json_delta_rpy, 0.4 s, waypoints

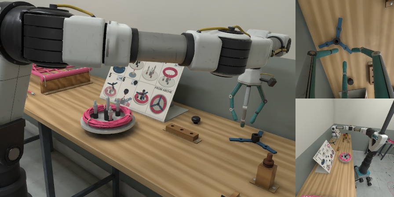R 632 -519 80, -1 1 -100, -59 81 1, 52, tips 0 -31 200, 29 17 199, -28 16 199. Camera -394 -666 522, 83 44 -35, 48 -88 2

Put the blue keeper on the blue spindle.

{"arm": {"position": {"x": 17.7, "y": -47.4, "z": -20.3}, "rotation": {"roll": -0.6, "pitch": -0.4, "yaw": 0.0}, "grip": 0.13, "thumb": {"thumb_x": 0.0, "thumb_y": 15.0, "thumb_z": -3.1}, "index": {"index_x": -17.8, "index_y": -10.0, "index_z": -4.0}, "middle": {"middle_x": 17.8, "middle_y": -10.0, "middle_z": -4.0}}}
